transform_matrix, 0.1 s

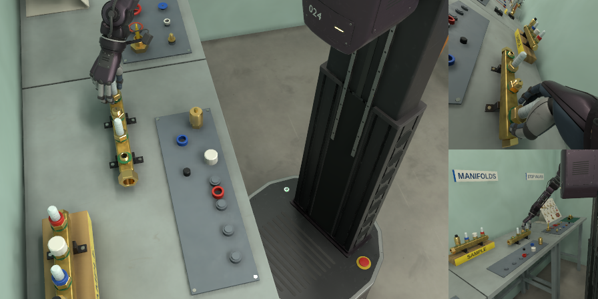R 397 -409 84, 0 -1 -100, 88 47 -1, 38, tips 13 14 104, 20 64 105, 5 65 106, -8 34 55, -18 33 50. Base. Camera 786 498 1123, -38 -46 -80, -77 63 0
matrix: -0.475 0.880 -0.003 0.397 0.880 0.475 -0.008 -0.409 -0.005 -0.006 -1.000 0.084; gripper: 0.038; thumb: 0.013 0.014 0.104; index: 0.020 0.064 0.105; middle: 0.005 0.065 0.106; ring: -0.008 0.034 0.055; little: -0.018 0.033 0.050
base: 0.000 0.000 0.000

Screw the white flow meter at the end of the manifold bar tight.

matrix: -0.827 0.562 0.001 0.396 0.561 0.827 -0.007 -0.410 -0.005 -0.005 -1.000 0.085; thumb: 0.012 0.015 0.104; index: 0.020 0.065 0.105; middle: 0.005 0.064 0.106; little: -0.017 0.033 0.050
base: 0.000 0.000 -0.001
